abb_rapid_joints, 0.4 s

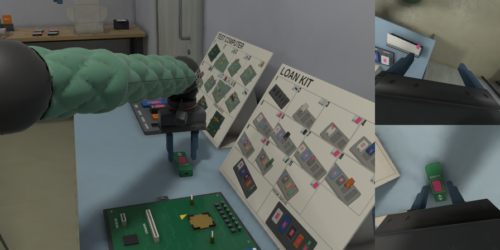R joints 115 67 -121 114 -85 78 146, 681 -408 34, 0 0 -100, -98 20 0, 48. L joints 7 115 13 116 122 -96 29, 532 518 358, 0 0 -100, 0 100 0, 110. Torso joints 503. Camera 323 -1234 466, 38 85 -36, 91 -41 0
T_ROB_R: MoveAbsJ [115.2,66.6,-121.4,114.4,-84.6,78.5,146.1], vmax, fine, tool0;
T_ROB_R: g_MoveTo 47.8;
T_ROB_L: MoveAbsJ [7.1,115.1,13.5,115.6,121.6,-96.5,28.9], vmax, fine, tool0;
T_ROB_L: g_MoveTo 110.0;
Set_torso [503.4];

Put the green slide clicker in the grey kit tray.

T_ROB_R: MoveAbsJ [114.3,66.5,-121.5,114.3,-85.3,77.7,146.3], vmax, fine, tool0;
